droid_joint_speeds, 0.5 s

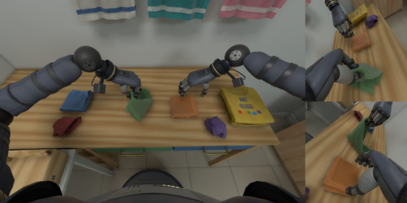R joints 75 56 -80 101 110 -64 -52, 488 -184 902, 0 0 -100, 2 100 0, 78, tips 15 0 124, 21 93 125, 4 93 125, -13 94 121, -27 92 108. L joints 63 46 -62 117 83 -69 -9, 451 84 935, 0 0 -100, -28 96 0, 0, tips 16 -37 125, 20 -53 126, 5 -51 126, -12 -47 122, -27 -49 109. Torso joints 653. Base. Head 0 54. Camera 123 0 1355, 58 0 -81, 0 -100 0

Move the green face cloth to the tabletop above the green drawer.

[0.00, 0.00, 0.00, 0.00, 0.00, 0.00, 0.00, 0.19, 0.000, 0.000, 0.000, 0.000, 0.000, 0.000, 0.000, 0.000, 0.000, 0.000, 0.000, 0.000, 0.000, 0.000, 0.000, -0.25, 0.10, -0.10, 0.23, -0.23, 0.17, 0.05, 1.00, 0.000, 0.000, 0.000, 0.000, 0.000, 0.000, 0.000, 0.000, 0.000, 0.000, 0.000, 0.000, 0.000, 0.000, 0.000, 0.000, 0.000, 0.000, 0.000, 0.00, 0.00]
